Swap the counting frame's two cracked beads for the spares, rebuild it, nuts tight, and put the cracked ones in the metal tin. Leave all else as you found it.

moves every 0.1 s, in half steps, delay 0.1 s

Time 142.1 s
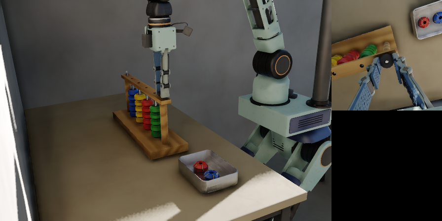C520 R491567485500600500518500402028e562482533

R498502502498608500500
R498502502498610500500
R498502502498610500500
R498502502498610500500
R498502502498610500500
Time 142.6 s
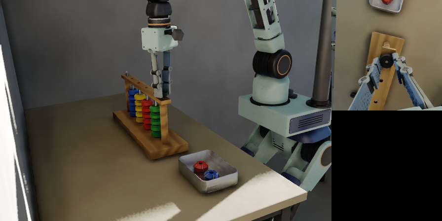C520 R491568485500600501425501434028e563482531

R498502502498610502500
R498502502500612502500
R500502502500610500500
R500502502498604502500
R500502502500592502510
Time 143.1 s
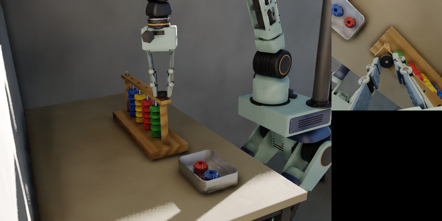C520 R491568485500600500405500530028e565482529

R500502502500556500500
R498502500500520500500
R500500500
R500500500500492500500
R500498500500458500500
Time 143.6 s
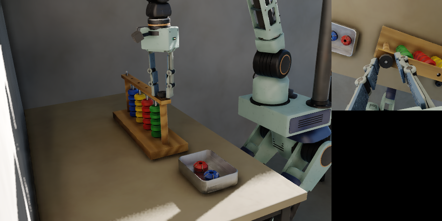C520 R491568486500600500415500553038e565482528

R500500500500424500500
R500500500500402502500
R500500500500392502500
R500500500502390500500
R500500498502390500500
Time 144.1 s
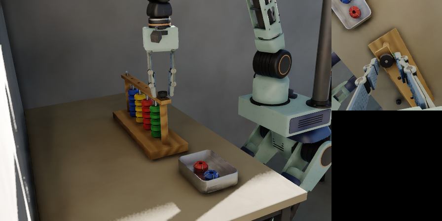C520 R491568486500600500406500465038e564482530

R500500498500390500500
R500498500500390500500
R500500500500390500500
R500500500502390500500
R500500502502390500500
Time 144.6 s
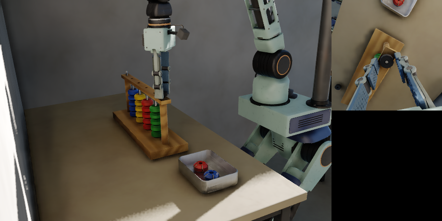C520 R491568485500600500482500402038e563482532

R500500500500390500500
R500500500500390500500
R500500500500388500500
R500500500500390500500
R500500500502388500500
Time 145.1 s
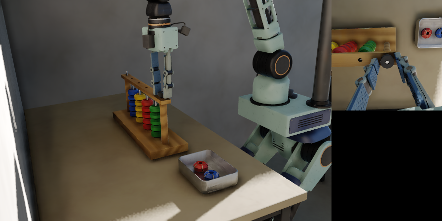C520 R491568485500600499576499435038e562482535

R500500500502390500500
R500500498500390500500
R500500500500390500500
R500500500500390502500
R498500500500388502500
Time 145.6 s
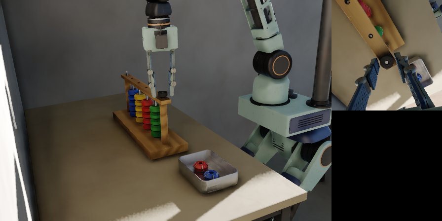C520 R491568485500600500594500533038e560482537

R500500500500390500500
R500502500500390500500
R500500500500390500500
R500500500500396500500
R500500498500408500500
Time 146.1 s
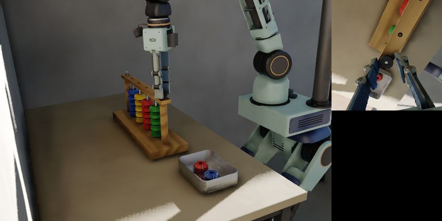C520 R491568485501600500521500598038e558482539

R500500500500444502500
R500500500500480502500
hold
hold
R500500500500502500482
hold
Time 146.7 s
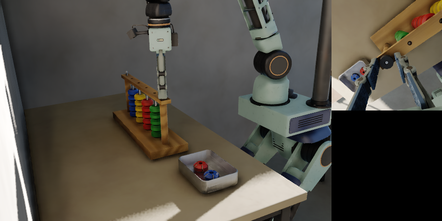C520 R491568485500600500496500600038e558482540

hold
hold
hold
hold
R500498500500506498490
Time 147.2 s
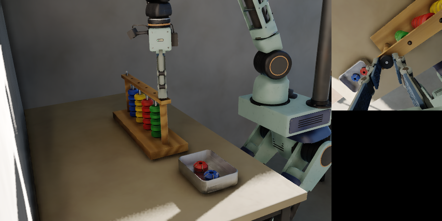C520 R491568485500600500496500600028e558482540

R500500500500540498500
R500500500500576500500
R500500500500598500500
R500500500500606500500
R500500500500608500500
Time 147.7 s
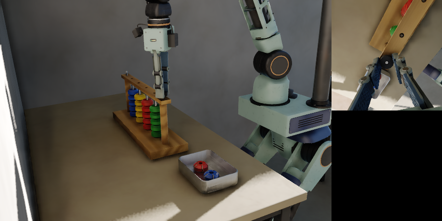C520 R491568485500600500553500585028e559482538

R500498500500610500500
R500498500500610500500
R500498500498610500500
R498498500498610500500
R498498500498612500500
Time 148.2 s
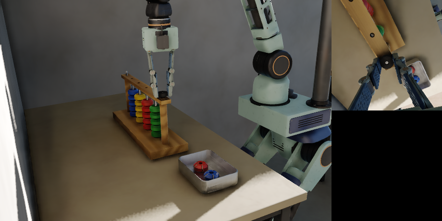C520 R491568485500600500600500498028e561482535

R498498500498612500500
R498498500498610500500
R498498500498610500500
R498498500498612500500
R498498500498610500500
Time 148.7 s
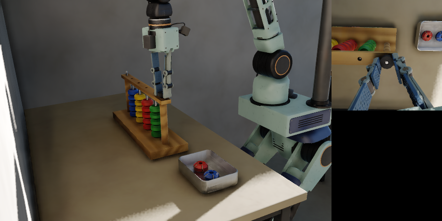C520 R491568485500600500548500412028e562482533

R498498500498610500500
R498498500498610500500
R498498500498610500500
R498498502498610502500
R498498502498610502500
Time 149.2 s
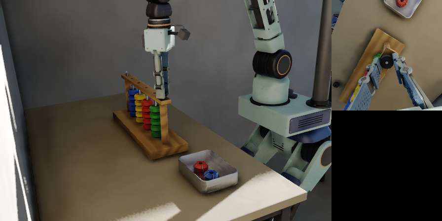C520 R491568485501600501449501414028e563482530

R498498502498612502500
R498498502498610502500
R498498502498610502500
R498498502498608502500e504498502
R498498502500604502500
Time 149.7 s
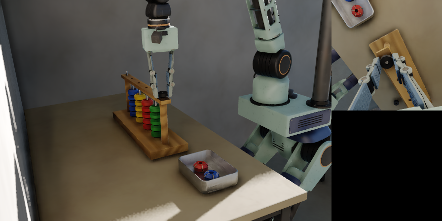C520 R491568485501600500400501501028e564482529

R498498502500592502510
R500498502500558502500
hold
hold
R500502500500492500500
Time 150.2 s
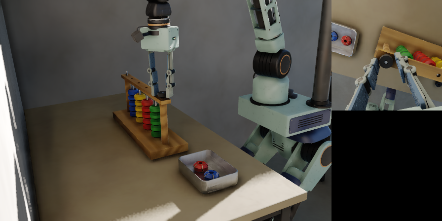C520 R491568485500600500415500553038e565482528

R500500500500460500500
R500500500502424500500
R500500500502402500500
R500502500500392500500
R500500500500390500500
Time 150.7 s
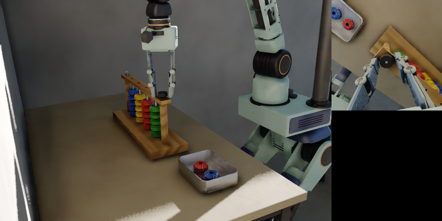C520 R490568485500600500400500496038e564482530

R500500500500392500500
R500500500500390500500
R500500500500390500500
R500500500502390500500
R500500500502390500500
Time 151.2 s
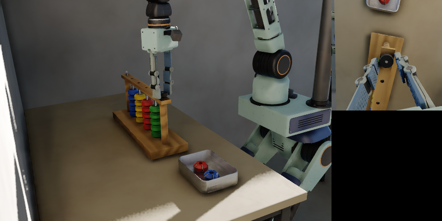C520 R491568485500600500444500417038e563482532

R500500500500388500500
R500500500500388500500
R500500500500390500500
R500500500500392500500
R500500500500390500500
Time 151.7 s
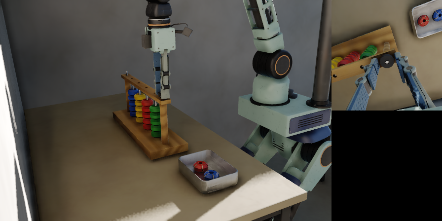C520 R491568485500600500544500410038e562482534

R500500500500388500500
R500500500500390502500
R500500500500390502500
R500500500502388500500
R500500500502388500500
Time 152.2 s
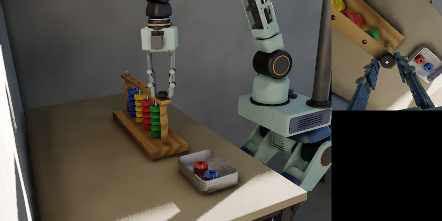C520 R491568485500600499600500492038e560482536

R500500500500390500500
R500500500500392500500
R500500500500390500500
R500500500500390500500
R500500500500396502500
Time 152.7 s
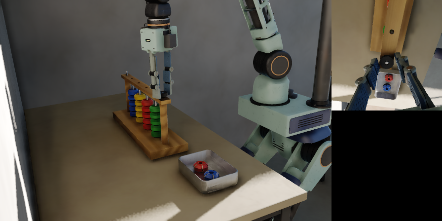C520 R491568485501600500557500582038e558482538

R500500500500408502500
R500500500500446500500
R500500500500482500500
hold
R500500500500500500500
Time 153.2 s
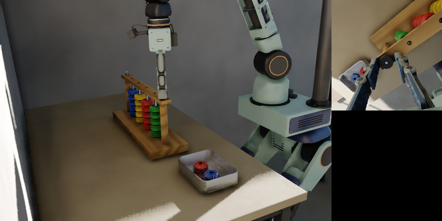C520 R490568485500600500496500600038e557483540

hold
R500500500500500500482
hold
hold
hold
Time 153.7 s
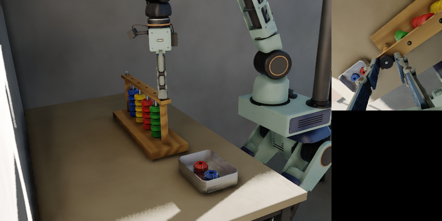C520 R491568485500600500496500600029e557483540

hold
hold
R500500500500508500500
R500500500500540500500
R500500500500576500500
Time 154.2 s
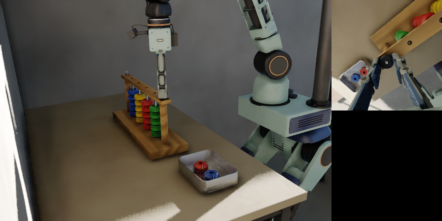C520 R491568485500600500502500600028e557483540

R500500500500598500500
R500500500500606498500
R500500500500610498500
R500500500500610500500
R500500500500610500500
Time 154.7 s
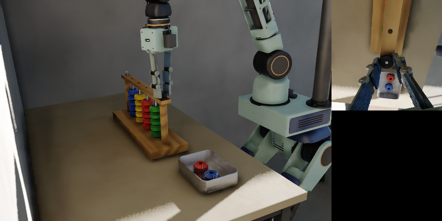C520 R491568485500600500576500565028e559482537

R500500500500610500500
R498500500500610500500
R498500500498612500500
R498500500498610500500
R498500500498610500500
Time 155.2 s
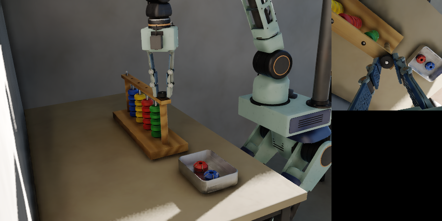C520 R491568485500600500590500457028e561482535

R498500500498612500500
R498500500498610500500
R498500500498610500500
R498500500498612500500
R498500500498610500500
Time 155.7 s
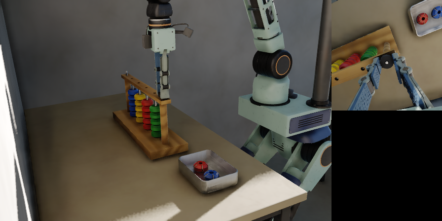C520 R491568485500600501508501400028e563482532

R498500500498610500500
R498500502498610500500
R498500502498610502500
R498500502498610502500
R498500502498610502500
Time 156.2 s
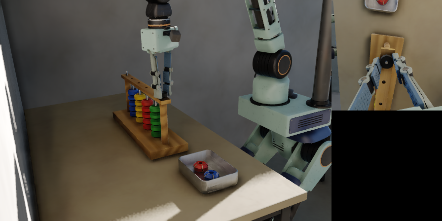C520 R491568485501600500418501442028e564482530

R498500502500610502500
R498500502500610502500
R498500502500604502500
R498500502500592502510
R500500502500556502500
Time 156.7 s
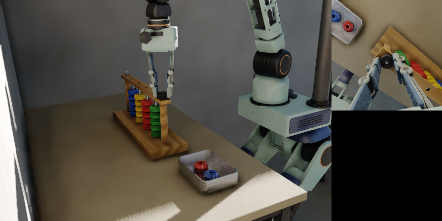C520 R491568485501600500408501538028e565482528

hold
hold
R500500500500492500500
R500500500500460500500
R500500500500424500500
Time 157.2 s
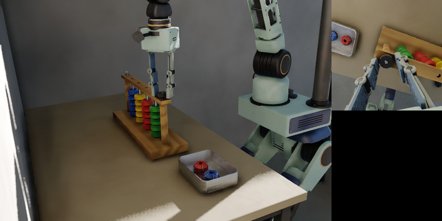C520 R491568485500600500412500548038e565482528

R500500500502402500500
R500500500502392500500
R500500500500390500500
R500500500500390500500
R500500500500390500500
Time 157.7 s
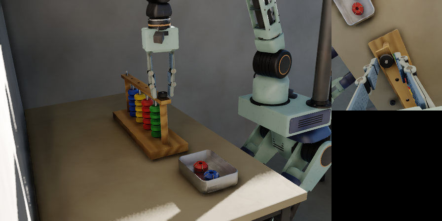C520 R491568485500600500406500466038e564482530

R500500500500388500500
R500500500502390500500
R500500500502390500500
R500500498500390500500
R500500500500390500500
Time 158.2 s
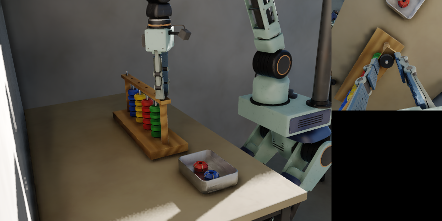C520 R491568485500600500482500402038e563482532

R500500502500390500500
R500500500500388500500
R500500500500390500500
R500500500500392500500
R500500500500390502500
